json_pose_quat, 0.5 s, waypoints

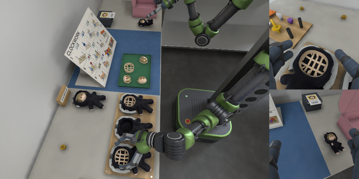R 571 -314 219, 77 -29 -57, -27 -96 13, 126, tips 0 -75 146, 12 74 147, -12 74 147. L 625 589 99, 74 44 -51, 45 -89 -12, 81, tips 0 50 146, 12 -48 147, -12 -49 147. Camera 544 691 775, 9 -53 -84, -99 -14 -1
{"right": {"position": [0.571, -0.314, 0.219], "rotation": [0.120, 0.882, -0.090, 0.446], "gripper": 0.126, "thumb": [0.000, -0.075, 0.146], "index": [0.012, 0.074, 0.147], "middle": [-0.012, 0.074, 0.147]}, "left": {"position": [0.625, 0.589, 0.099], "rotation": [0.164, -0.852, -0.173, -0.466], "gripper": 0.081, "thumb": [0.000, 0.050, 0.146], "index": [0.012, -0.048, 0.147], "middle": [-0.012, -0.049, 0.147]}}

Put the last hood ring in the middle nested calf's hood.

{"right": {"rotation": [0.120, 0.882, -0.089, 0.446]}, "left": {"position": [0.634, 0.509, 0.100], "rotation": [0.158, -0.856, -0.166, -0.463], "gripper": 0.076, "thumb": [0.000, 0.046, 0.146], "index": [0.012, -0.045, 0.147], "middle": [-0.012, -0.046, 0.147]}}
